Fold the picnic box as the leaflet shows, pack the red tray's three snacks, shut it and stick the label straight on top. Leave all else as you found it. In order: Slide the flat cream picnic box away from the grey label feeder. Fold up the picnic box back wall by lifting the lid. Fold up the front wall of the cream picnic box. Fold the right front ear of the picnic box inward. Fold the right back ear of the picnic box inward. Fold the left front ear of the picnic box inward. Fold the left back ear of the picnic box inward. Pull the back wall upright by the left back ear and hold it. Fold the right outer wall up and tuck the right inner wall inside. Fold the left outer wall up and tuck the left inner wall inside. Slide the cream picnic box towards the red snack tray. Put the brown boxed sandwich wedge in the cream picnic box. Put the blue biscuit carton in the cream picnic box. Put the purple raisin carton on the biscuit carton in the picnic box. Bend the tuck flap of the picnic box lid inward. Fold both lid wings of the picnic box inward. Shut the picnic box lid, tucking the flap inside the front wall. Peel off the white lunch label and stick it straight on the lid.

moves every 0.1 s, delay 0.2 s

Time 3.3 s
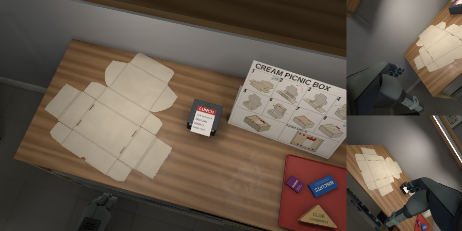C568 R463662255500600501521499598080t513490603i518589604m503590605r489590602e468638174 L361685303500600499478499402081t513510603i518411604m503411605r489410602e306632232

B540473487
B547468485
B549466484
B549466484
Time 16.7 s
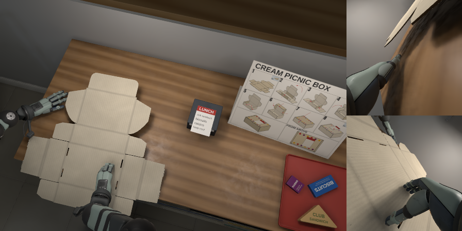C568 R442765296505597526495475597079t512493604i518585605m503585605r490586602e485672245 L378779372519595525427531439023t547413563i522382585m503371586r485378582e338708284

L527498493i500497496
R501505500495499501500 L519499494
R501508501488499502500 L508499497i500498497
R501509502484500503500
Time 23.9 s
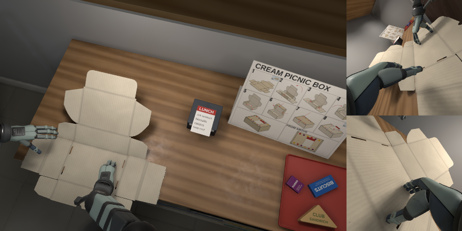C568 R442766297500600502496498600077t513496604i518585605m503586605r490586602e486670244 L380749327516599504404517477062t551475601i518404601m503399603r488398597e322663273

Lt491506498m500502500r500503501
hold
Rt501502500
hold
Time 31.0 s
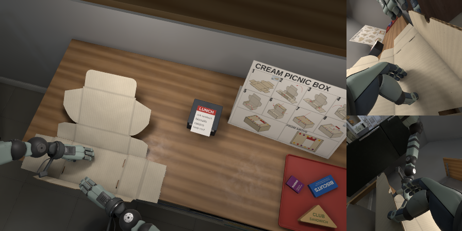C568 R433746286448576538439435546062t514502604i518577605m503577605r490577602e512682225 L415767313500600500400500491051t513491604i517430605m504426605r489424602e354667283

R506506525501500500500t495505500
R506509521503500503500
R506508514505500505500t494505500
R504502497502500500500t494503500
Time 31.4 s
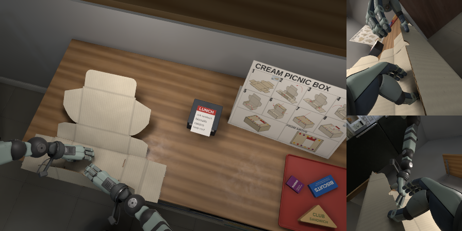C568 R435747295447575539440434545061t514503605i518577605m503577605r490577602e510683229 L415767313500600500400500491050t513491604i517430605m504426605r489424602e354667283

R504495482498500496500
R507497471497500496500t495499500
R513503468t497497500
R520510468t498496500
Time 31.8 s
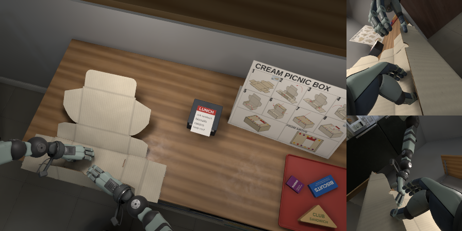C568 R437747292447575539440434545056t511508605i518577605m503577605r490577602e511684227 L415767313500600500400500491051t513491604i517430605m504426605r489424602e354667283

R525515472t501498500i500498500m500498500r500498500
R526514480501501501500t503501500m500499500
R526511488501502501500t504512499i500493500m500496499r500496500e512512481
R525510493501502501500t504526496i500485499m500493499
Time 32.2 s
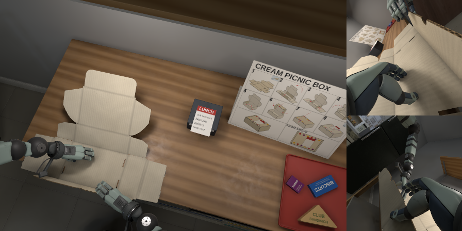C568 R447752279448576539439435546058t510505605i518576605m503576605r490576602e518684218 L415767313500600500400500491051t513491604i517430605m504426605r489424602e354667283

R523508497501502502500t501497500i500499500m500499500r500499500
R515500516501501501500t500499500i500499500m500499501r500498500
R505493534t499485501i500505501m500500501
R491491541t499490499i500503500m499500500r500499500
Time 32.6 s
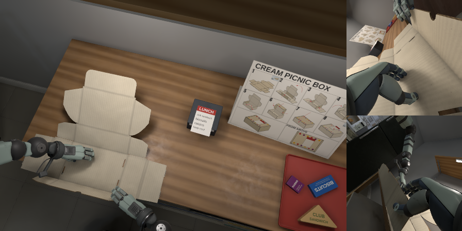C568 R458756279447574542442432546045t514513605i518569605m504572605r490573602e522688211 L415767313500600500400500491051t513491604i517430605m504426605r489424602e354667283

R478492538t498491500m500500499
R467495526m500501500
R460499513t497498500
R459503500t498501500
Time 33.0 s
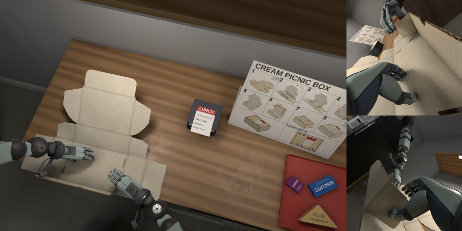C568 R450752294448574542442433546057t513502604i518572605m503572605r490572602e515688223 L416767313500600500400500491051t513491604i517430605m504426605r489424602e354667283

R461506490t499503500
R472507486t501504500
R483506487t502504500
R491505491t502504500
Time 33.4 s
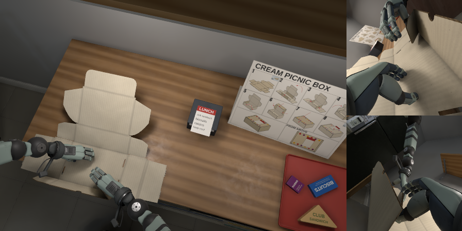C568 R435754292448574542442433546057t510502604i518572605m503573605r490572602e511689228 L416767313500600500400500491051t513491604i517430605m504426605r489424602e354667283

R498501496t502503500
R514492507t502502500
R532485516t502501500e511490486
R545487510
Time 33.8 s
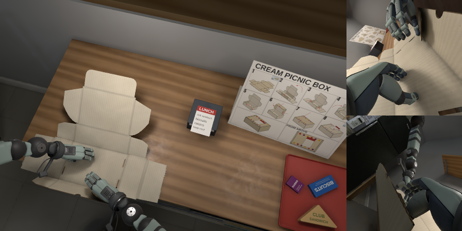C568 R433755289448574542442433546053t511507604i518572605m503573605r490572602e510691229 L415767313500600500400500491051t513491604i517430605m504426605r489424602e354667283

R548493499t501501500i500499500m500498500r500499500
R542499504502500500500
R535502515505500500500r500498500
R532503521505499500500t500504500i500499500
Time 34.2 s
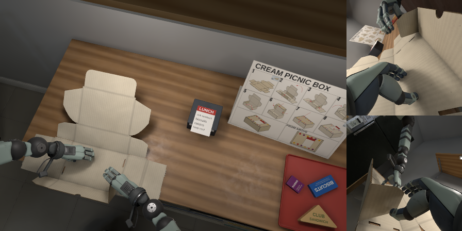C568 R452750293448574543442432546051t513508604i518572605m503572605r490572602e516687221 L415767313500600500400500491051t513491604i517430605m504426605r489424602e354667283

R532503523505499500500t500502500i500498500m500498500
R530502522505500500500t500503500m500499500r500499500
R528502520505500500500t500509500i500495500m500497500
R517501512t500501500i500499500m500499500
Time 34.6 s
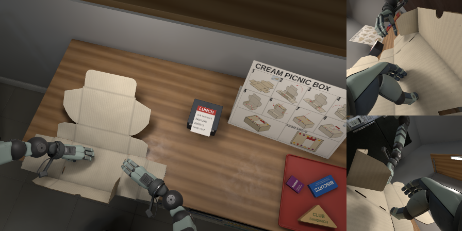C568 R467751302447570548442429540047t513510604i518570605m503570606r490570602e517693221 L415767313500600500400500491051t513491604i517430605m504426605r489424602e354667283

R506501505t500498500
R500500501501501500500i500501500
R499500500
hold
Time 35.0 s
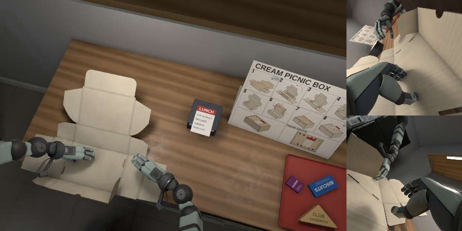C568 R474752306447568550442427537045t513511604i518568605m503569606r490570602e516699222 L416767313500600500400500491051t513491604i517430605m504426605r489424602e354667283

hold
R504504517501501500500
R510509534503501500500
R511511539503501500500
R510511537503502499500e467547517
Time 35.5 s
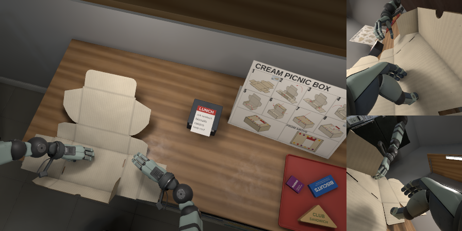C568 R475752309447568552442427537046t513510604i518568605m503569606r490570602e514702223 L415767313500600500400500491051t513491604i517430605m504426605r489424602e354667283

R507508530e468537514 Le498508503
R503506520502502500500e471525514
R492502515e477513512
R482500511
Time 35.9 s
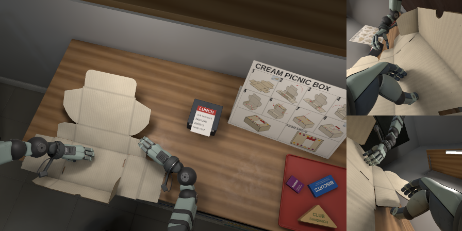C568 R479757325448566555443426535046t513510604i518568605m503569606r490570602e501720231 L416767313500600500400500492051t513491604i517430605m504426605r489424602e353667283

R479491503498499497500
R482483492496497493500e528457497
R484481485495497491500
R479481482493495489500
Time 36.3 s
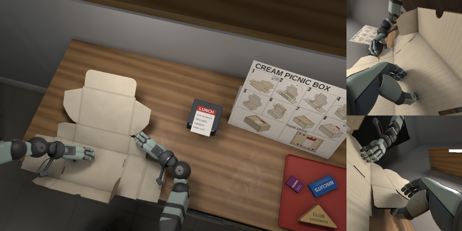C568 R473756329450568554440428535047t513509604i518568605m503569606r490570602e501714234 L416767313500600500400500492051t513491604i517430605m504426605r489424602e353667283

R472483483492494486500t500502501
R465488489493493485500
R461493495493493485500
R460501502493494486500t501503500
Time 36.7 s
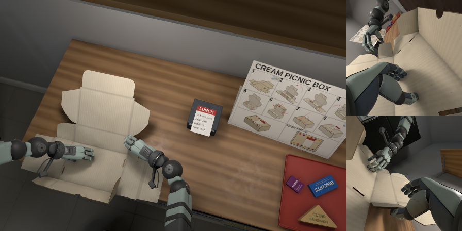C568 R463749322460581543426444537047t512509605i518568605m503569606r490570602e505689235 L416767313500600500400500491051t513492604i517430605m504426605r489424602e353668283

R461508508493495486500t502503500
R466515514494495486500
R473520517495496487500
R481522516496497488500
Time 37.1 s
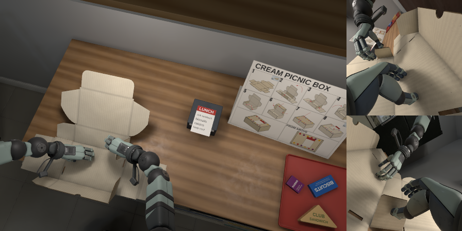C568 R449750323474591533414462535046t511510605i518568605m503569606r490570602e495681241 L416767313500600500400500491051t513491604i517430605m504426605r489424602e353668283

R490515511497497490500t502502499
R504495497498497495500
R519478486500498498500t501501499
R533476483500497498500
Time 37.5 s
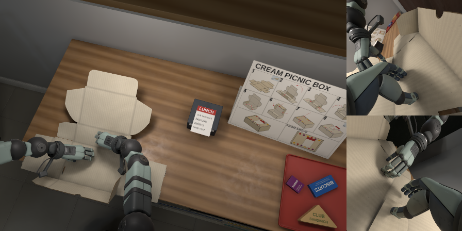C568 R441758329489596526407481531045t513511605i518568605m503569606r490570602e481685249 L415767313500600500400500492051t513491604i517430605m504426605r489424602e353668283

R536486484498498497500t499497500i500501500m500501500r500501500
R527497483494505498500
R512507478491511499500r499500500
R501511469489512499500
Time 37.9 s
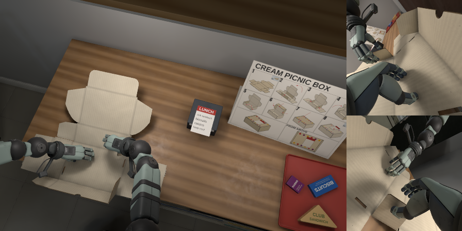C568 R454750322493597523406486530045t514511604i518569605m503569606r490570602e489674243 L415767313500600500400500491051t513491604i517430605m504426605r489424602e353668283

R491513465488510499500t499500501i500499500m500499500r500499500e505486492
R480516467489509499500e499491497
R470518474491508499500t499501500
R461519487494507498500
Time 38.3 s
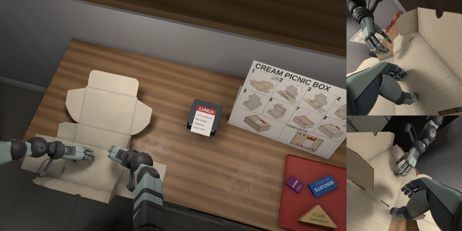C568 R455755310496599510411492545047t513509604i518569605m503569606r489570602e491668240 L415767313500600500400500491051t513491604i517430605m504426605r489424602e353668283

R462518496497505498500
R477516499499503499500
R493513500
R501511500
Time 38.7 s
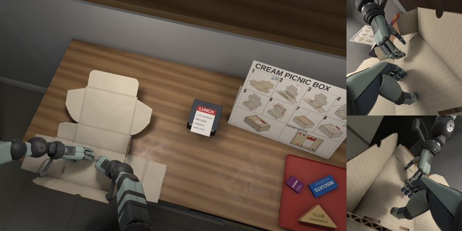C568 R439764302499600500417499555045t512510604i518568605m503569606r490569602e483668244 L415767313500600500400500491051t513491604i517429605m504426605r489424602e353668283

R501510500
hold
R502511499
Ri500501500m500502500
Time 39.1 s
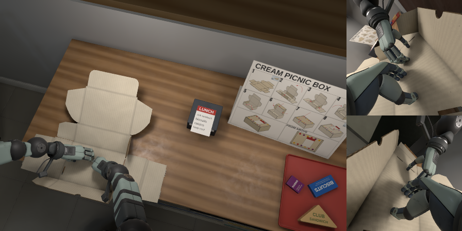C568 R438766303499600501417499556046t513509604i518568605m504567605r490569602e482670245 L415767313500600500400500491051t512491604i517429605m504426605r489424602e353668283

hold
Rt499502501
Ri500502500
Rm500502501 L497503499t500504500
Rt499502501 L495484499t500505500i500496500m500499500
Rt499503501 L494463499t500503500i500499500m500501500r500501500
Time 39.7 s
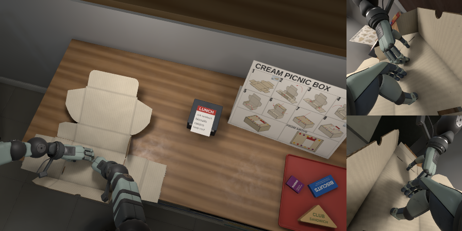C568 R438766303499600501417499556046t513509604i518568605m504568605r490569602e482670245 L415767313500600500400500491051t512491604i517429605m504426605r489424602e353668283

Rm499502501 L493451498500499499500t500505500i500497500m500498500r500498500
Rt498502500 L487454496500498497500t501502500i500499500m500499500r500499500
Rt499505499i500497500m500499500 L475463495501499493500t501505500i500496500m500496500r500496500
Rt500511499i500493500m500497500 L465473493501499488500t500501500i500499500m500499500r500499500
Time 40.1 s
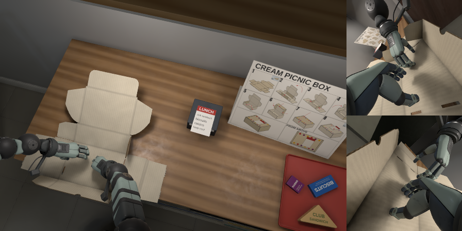C568 R438766303500600500417500556047t514509605i518569605m504568605r490569602e482670245 L413754312500600499400500491057t512495604i517426605m504425605r489425602e349658278

Rt500517498i500490499m500495499 L458485492501499485500i500499500
Rt500515498i500492499 L455493491502499484500t500498500i500502500m500502500r500502500
Rt500512499i500495500m500498500 L456496490502499484500
Rt499509499i500501500m500502500 L459499487502499484500t500497500i500503500m500502500r500502500e444525476
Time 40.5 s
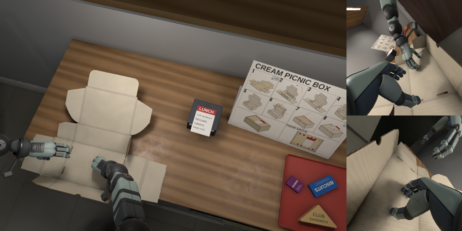C568 R438766303500600500417499556045t514509604i518567605m504567605r490569602e482670245 L399742310517599501402517489063t513498604i517423605m504423605r489422602e328653271

Rt499506500i500502501m500503501 L464506482502498484500r500502500e449530475
Rt499505500i500503500 L469513476502498483500t500497500i500502500m500502500r500502500
Rt499504500 L477521469502498484500t500499500r500502500
Rt499503500i500504500 L486526467502498486500t500498500i500502500m500502500r500502500
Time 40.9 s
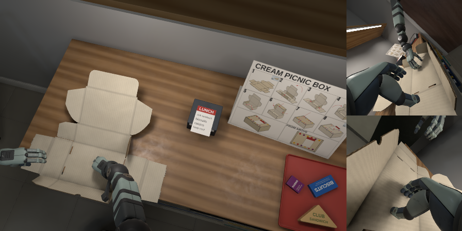C568 R438766303500600500417500556041t514510604i518563605m503565604r490569602e482670245 L382741304541591506410541488058t513496604i517426605m504425605r489424602e304664260

Rm500503500 L496526472502499487500m500502500r500502500
Ri500504501 L505525479501499489500
Rt499503501m500503501 L513518492501499494500
R502510498 L519513503501500498500
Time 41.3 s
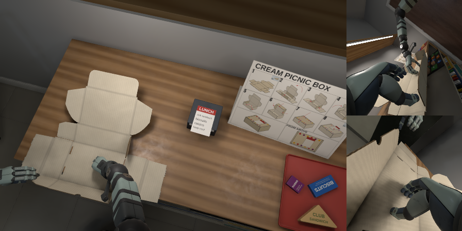C568 R438766303500600500417500556042t514509604i518564604m503565604r490569602e482670245 L375750291561579510422561487054t513494604i517428605m504427605r490427602e292680252

L522511507500500499500e517508526
Rt499502500 L523502518500500499500e523499530
L521490533500500499500
L525485534
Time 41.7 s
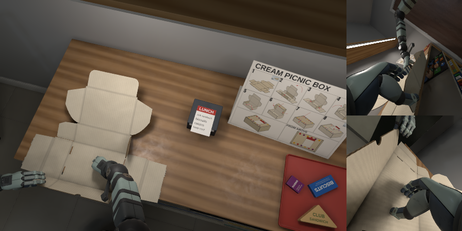C568 R438766303500600500417500556044t514509605i518565605m503567605r490569602e482670245 L383757290566575511426566487053t513494604i517428605m504428605r490427602e294689257

L533485525
L540490510
L543496496
L538503485t499497501
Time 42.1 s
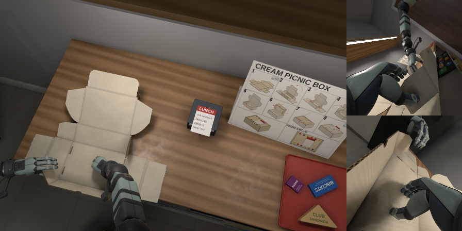C568 R438766303500600500417499556044t514509604i518564605m503567605r490569602e482670245 L394752303566574511427567487055t513495604i517428605m504428605r490427602e304687269

L531510478
L522512478t500497501
L512511481
L505507487
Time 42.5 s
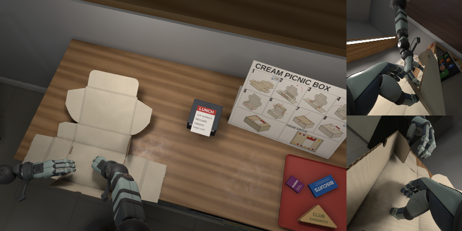C568 R438766303499600501417499556044t514509604i518565605m504567605r490569602e482670245 L412754296566574511427567487053t511493605i517428605m504428605r490427602e316689277

L502504492t502499500
L494496510t502500500
L484487531
L470486534
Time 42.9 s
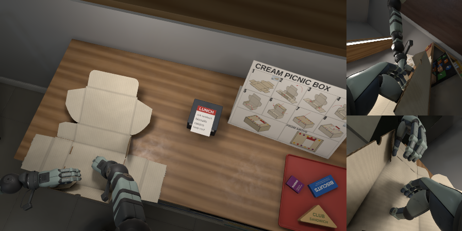C568 R438766303499600501417499556044t514509604i518565605m504567605r490569602e482670245 L414756291566574511427567487052t511492605i517428605m504428605r490427602e317690278

L458492524t500501499i500501500
L462498522501500499500t500499499i500502500r500501500
L474501528503500498500t500501499i500501500
L481503534505501498500t500499500i500501500r500502500
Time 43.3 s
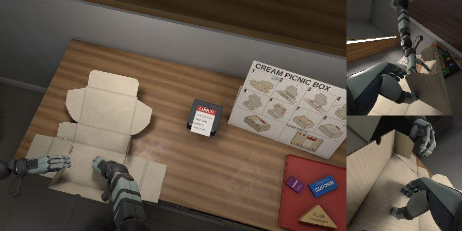C568 R438766303499600500417499556044t514509604i518565605m504567605r490569602e482670245 L401751304566574511427567487051t513492605i517428605m504428605r490427602e309686273

L483503536505501498500t500499500r500501500
L483503534504500498500t500498500i500502500m500504500r500503500
L484502532504500498500t500494500i500503500m500501500
L489501523504500498500t499500500i500501500r500501500
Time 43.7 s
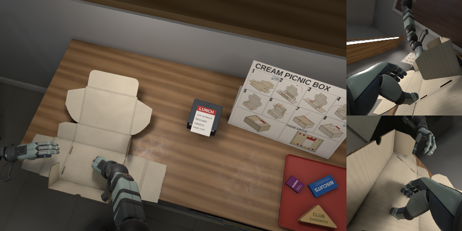C568 R438766303499600500417499556044t514509604i518565605m504567605r490569602e482670245 L391752318569571515429570492050t513491604i517429605m504428605r490429602e309691273

L496501511m500501500
Lt500502500i501500500m500502500r500501500
Lr500501500
hold
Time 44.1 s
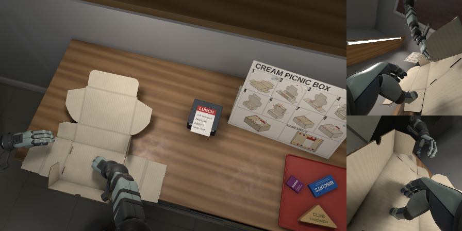C568 R438766303499600500417499556044t514509604i518565605m504567605r490569602e482670245 L386753328571569518431572495047t513489604i517431605m504429605r490431602e312697275

L500500500
hold
L502504512501499500500
L505510528502498499500
L508514537502497499500
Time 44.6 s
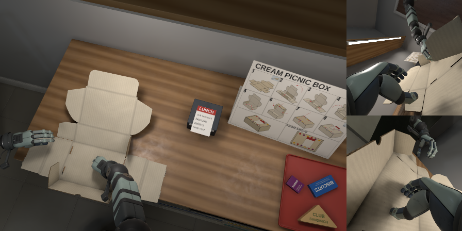C568 R438766303499600501417499556044t514509604i518565605m504567605r490569602e482670245 L386753328571569518431572495046t513490604i518431605m504431605r490431602e312697275

L508514538502497499500
L508511531502497498500
L508508521502498499500
L512505512502498500500
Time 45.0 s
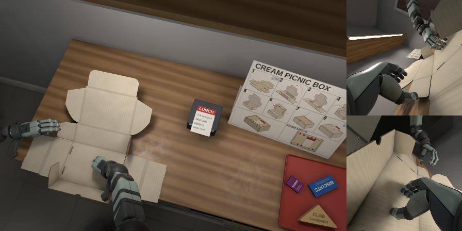C568 R438766303499600500417499556044t514509604i518565605m504567605r490569602e482670245 L389759344571566523433574495046t513490604i518431605m504431605r490431602e327717279

L518502504
L521493496500501502500e496480506
L516484488500503507500
L510479482500503511500
